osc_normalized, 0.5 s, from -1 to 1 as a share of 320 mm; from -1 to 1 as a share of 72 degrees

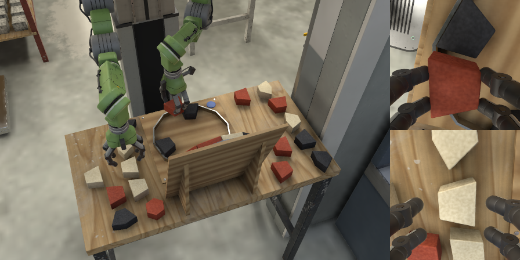R 557 -249 84, 0 0 -100, 6 100 0, 63, tips 18 -39 146, 18 39 146, -18 39 146, -18 -40 146. L 384 -24 85, 1 0 -100, 96 26 1, 47, tips 18 31 146, 18 -32 146, -18 -31 146, -18 31 146. Base. Camera 1368 -289 1161, -60 21 -77, 33 94 0

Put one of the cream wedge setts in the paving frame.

[0.014, 0.007, -0.079, 0.000, 0.000, 0.000, 0.00, 0.000, 0.000, 0.000, 0.000, 0.000, 0.000, 0.000, 0.000, 0.000, 0.000, 0.000, 0.000, 0.006, -0.001, -0.023, 0.000, 0.001, -0.005, 0.49, 0.000, 0.000, 0.000, 0.000, 0.000, 0.000, 0.000, 0.000, 0.000, 0.000, 0.000, 0.000, 0.000, 0.000, 0.000]
